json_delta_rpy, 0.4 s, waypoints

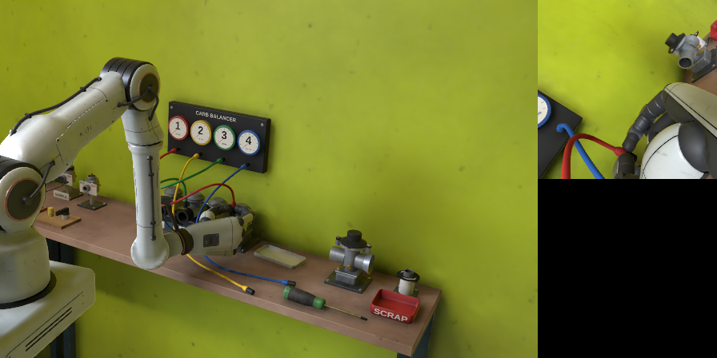R 711 -215 119, 100 5 6, 5 -100 1, 0, tips 25 53 155, 27 77 158, 9 64 89, -14 61 80, -31 59 73. Base. Camera -766 -673 724, 92 23 -32, 27 -96 7

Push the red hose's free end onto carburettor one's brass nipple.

{"arm": {"position": {"x": 3.4, "y": 1.7, "z": -0.1}, "rotation": {"roll": 0.0, "pitch": 0.4, "yaw": 0.0}, "thumb": {"thumb_x": 3.7, "thumb_y": 23.9, "thumb_z": -13.4}, "index": {"index_x": 4.4, "index_y": -23.5, "index_z": -16.1}, "middle": {"middle_x": 0.0, "middle_y": -0.5, "middle_z": 0.7}, "ring": {"ring_x": -0.1, "ring_y": 0.0, "ring_z": -0.4}, "little": {"little_x": 0.6, "little_y": -0.1, "little_z": 0.1}}, "base": {"forward": 0.1, "left": 0.0, "turn_left": 0.0}}
